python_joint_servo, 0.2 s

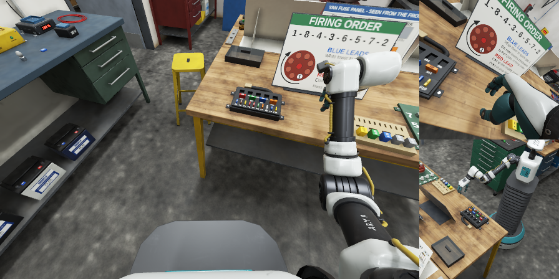R joints 41 29 97 13 -99 22, 560 -437 119, 0 -1 -100, 90 -45 1, 39, tips 15 20 124, 24 74 125, 6 74 125, -10 41 66, -21 39 60. Torso joints 301. Base. Camera 102 -6 531, 59 0 -81, -1 -100 0
arm.servo_j([0.711, 0.505, 1.686, 0.227, -1.725, 0.387])
arm.gripper.move(0.039)
arm.move_thumb(0.015, 0.020, 0.124)
arm.move_index(0.024, 0.074, 0.125)
arm.move_middle(0.006, 0.074, 0.125)
arm.move_ring(-0.010, 0.041, 0.066)
arm.move_little(-0.021, 0.039, 0.060)
torso.move(0.301)
base.move(0.000, 0.000, 0.000)

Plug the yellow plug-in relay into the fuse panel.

arm.servo_j([0.685, 0.569, 1.691, 0.295, -1.701, 0.400])
arm.move_middle(0.006, 0.073, 0.125)
arm.move_ring(-0.010, 0.041, 0.065)
arm.move_little(-0.021, 0.039, 0.059)
